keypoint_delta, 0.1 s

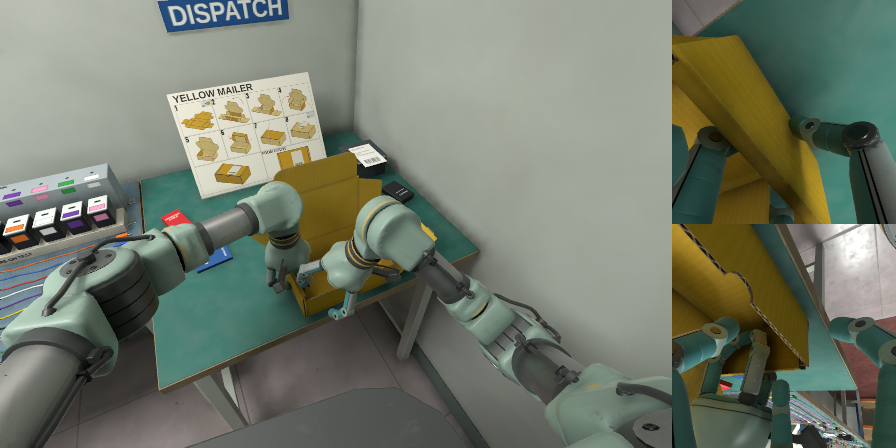R -24 546 378, -43 89 16, -50 -9 -86, 78, tips 0 -50 146, 43 25 147, -37 18 148. L -95 608 434, 3 100 1, -89 3 -45, 4, tips 0 12 144, 5 -7 141, -5 -7 141. Base. Head -18 44. Camera 1430, 0 70 72, 100 0 0

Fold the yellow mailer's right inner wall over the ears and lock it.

R511466502515505501501502496t500500500i500500500m494507499 L499500499507500504499500499t500486492i490510492m510510492 B500500500
